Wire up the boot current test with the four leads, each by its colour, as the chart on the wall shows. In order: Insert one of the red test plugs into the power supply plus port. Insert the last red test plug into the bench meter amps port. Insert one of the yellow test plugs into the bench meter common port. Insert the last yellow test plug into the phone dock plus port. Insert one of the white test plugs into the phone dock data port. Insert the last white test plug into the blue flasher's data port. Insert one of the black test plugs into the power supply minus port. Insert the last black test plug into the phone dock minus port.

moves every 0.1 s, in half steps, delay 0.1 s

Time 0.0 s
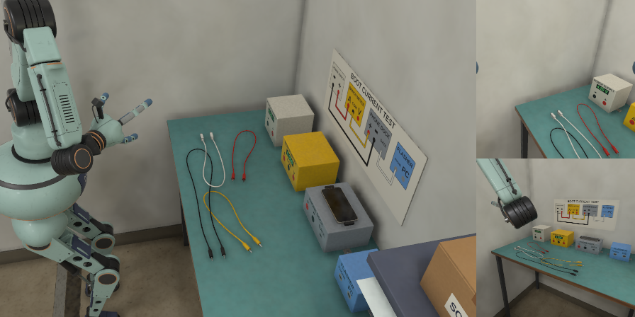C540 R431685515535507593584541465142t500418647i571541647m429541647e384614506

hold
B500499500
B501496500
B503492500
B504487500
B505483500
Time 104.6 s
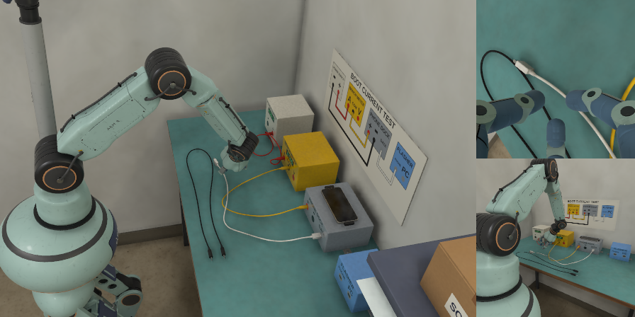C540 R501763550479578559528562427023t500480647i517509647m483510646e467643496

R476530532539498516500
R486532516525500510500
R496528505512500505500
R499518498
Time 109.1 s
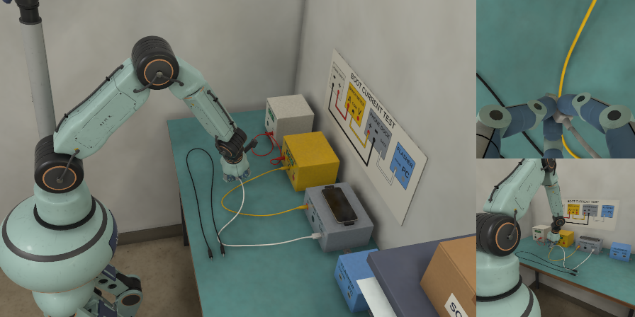C540 R511762532510592538527534410004t500492646i509505647m489503647e459632492

R541496418477518476500
R541498418478518475500
R541500418480518474500
R542502416477518473500
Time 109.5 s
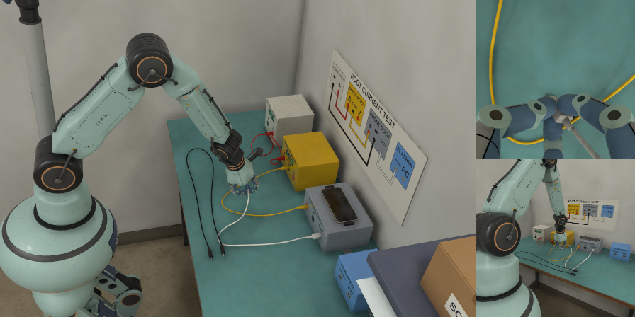C540 R520761515530593520519515403004t500492646i509505647m489503647e456629489

R541502414477518473500
R543502413477518473500
R543504413477518473500
R545504412479518472500
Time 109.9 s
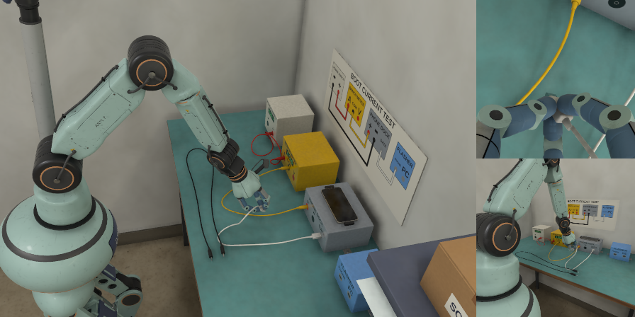C540 R531760495550587501507497400004t500492646i509505647m489503647e458630486

R546504409481516472500
R548504408483516471500
R549504408484516468500
R551506407487514466500
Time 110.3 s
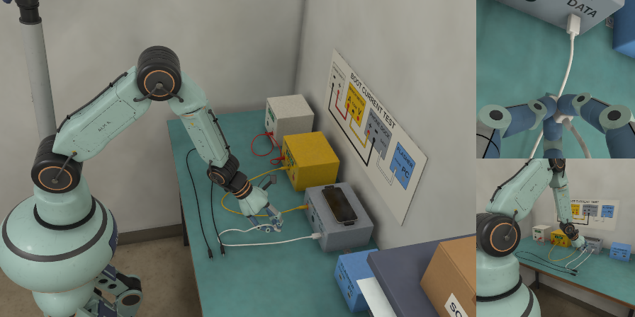C540 R542760476566573483493483402004t500492646i509505647m489503647e464635482

R550506409490512467500
R551508411491510464500
R550510414494508462500
R550512418497506463500
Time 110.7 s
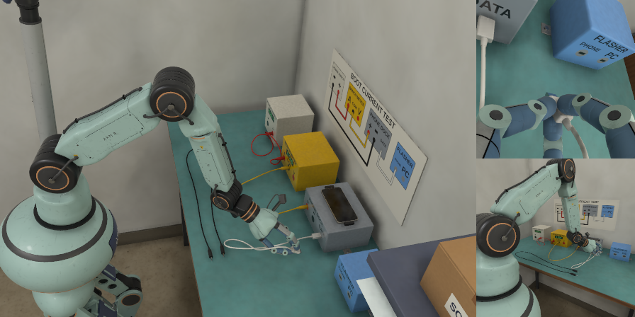C540 R553760455580553471479480404004t500492646i509505647m489503647e472646475

R552514426499504462500
R553522446499500462500
R552530469499496467500
R539530489502494477500
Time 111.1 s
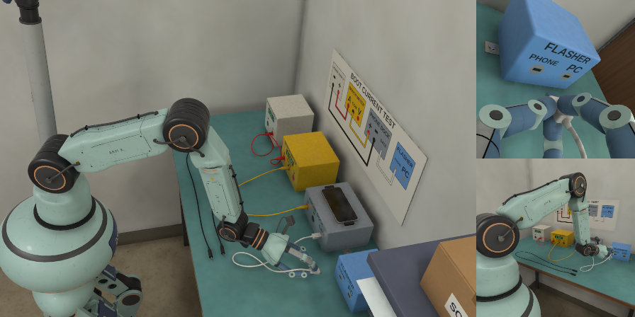C540 R565762440590529469472486405004t500492646i509505647m489503647e481662465

R525524501500496487500
R513514503499498494500
hold
hold
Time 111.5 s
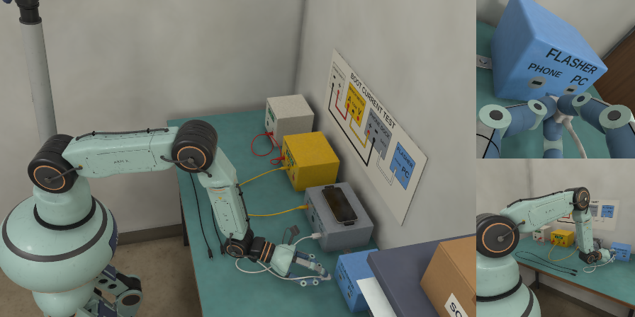C540 R572766439594518472473489404004t500492646i509505647m489503647e484673463

hold
hold
R505506502496498502500t500512494i483490489m519492489
R513512503493496504500t500511495i484491490m518493490
R518514504492496502500t500510495m517494491
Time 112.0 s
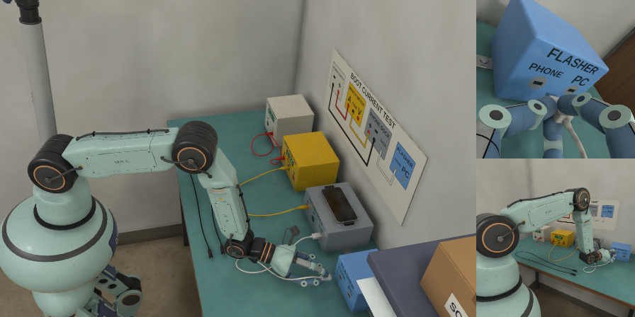C540 R572767439594518472474488404004t500492646i509505647m489503647e484674463

R519514506492496502500i485491491
R516508505m516494491
R513502504t500509495i486492491
R513500503
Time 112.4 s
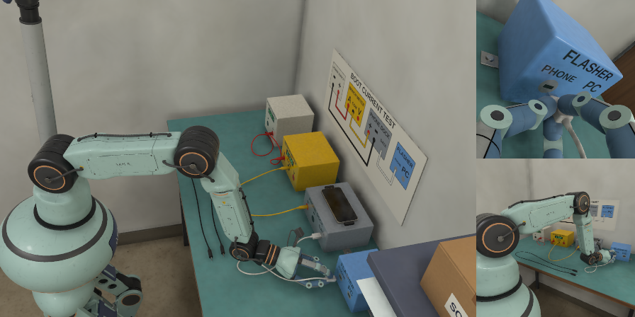C540 R576769440595518473476483404004t500492646i509506647m488503647e485677463

R511500504i486492492m516494492
R508502503497500504500
R508502503493500508500
R510504502488498511500
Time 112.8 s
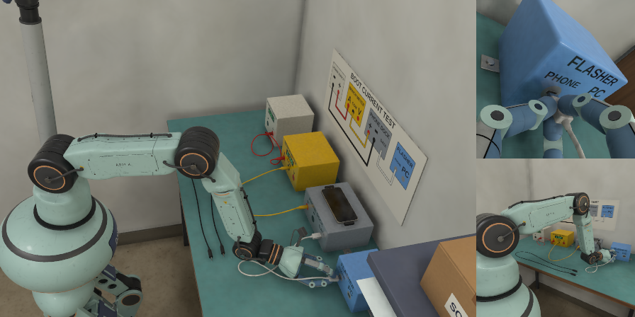C540 R578770441594519473476482405004t500493646i509506647m488503647e485678464

R510508502487496514500
R513508503491498509500
R517504503496500505500
Rt500506497i489489493m517496491
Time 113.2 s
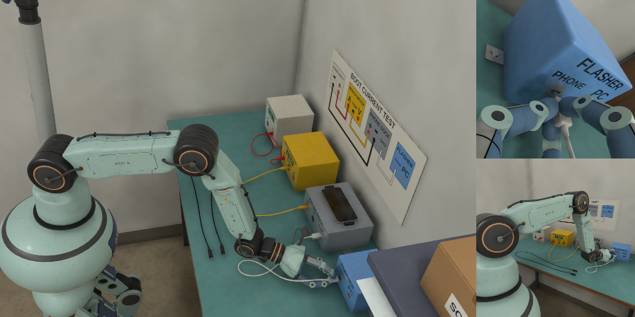C540 R579771441593524472479472406003t500494645i507507646m487502647e485677464

hold
hold
hold
R504500498
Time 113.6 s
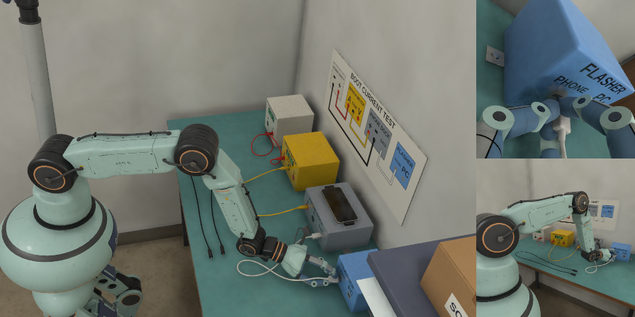C540 R580771442593524472479472406001t500496644i507507646m488500646e485677465

R503496496
R504498498508500498500
R504498500515502495500
R504500500512502496500
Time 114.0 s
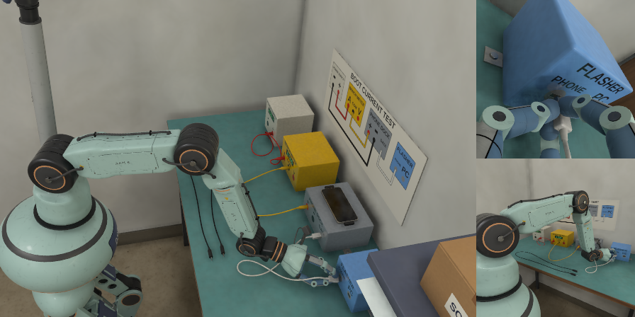C540 R580770441593524473479474406001t500496644i508506646m488500646e485676464

R506500499
R509500500
R510500502
hold
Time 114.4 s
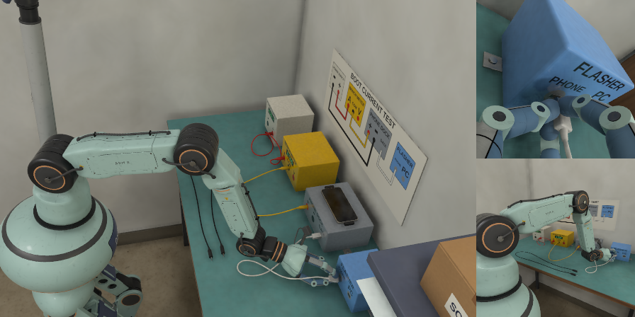C540 R580770441593524473478479405001t500496644i508506646m488500646e485676464

hold
hold
R503500496
R497500495
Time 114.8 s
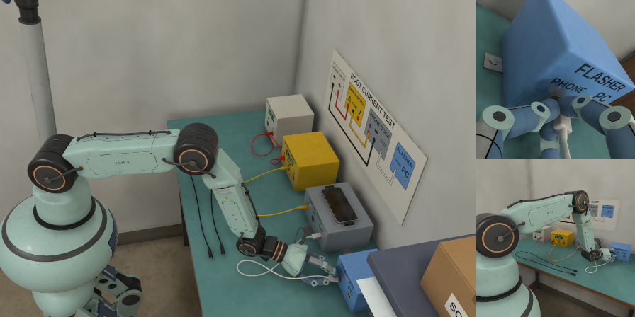C540 R580770442593524473478479405001t500496644i508506646m488500646e485676465

R494502496497496499500
R492502497495490498500
R491502496492480497500
R492500497489474496500
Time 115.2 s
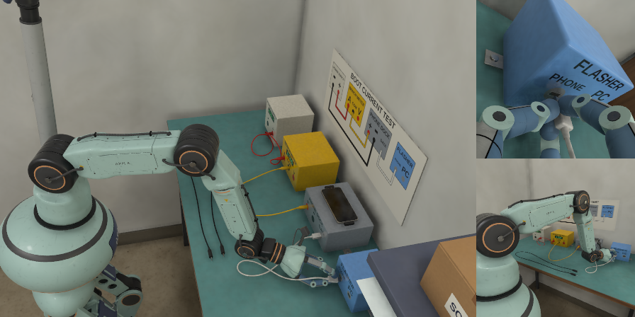C540 R579770441594523476481477405001t500496644i508506647m488500646e485676463

R495502498488470495500
R496502497488472495500
R496500497489478496500
R497498499492482497500
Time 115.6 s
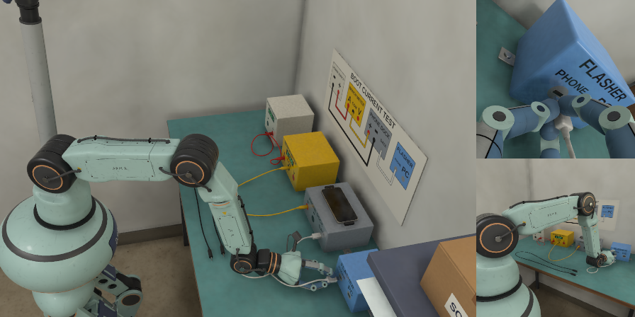C540 R577770441598519493499469405001t500496644i508506647m488500646e484678455

hold
hold
hold
R501502502500504496500
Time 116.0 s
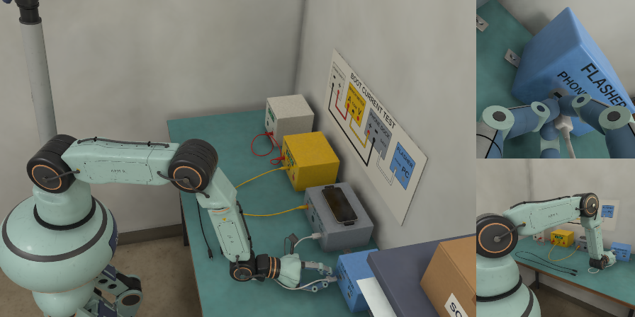C540 R577770441598517501507466406001t500496644i508506647m488500646e484679452

R504504503501508493500
R505502504501508493500
R506500504
R508500503
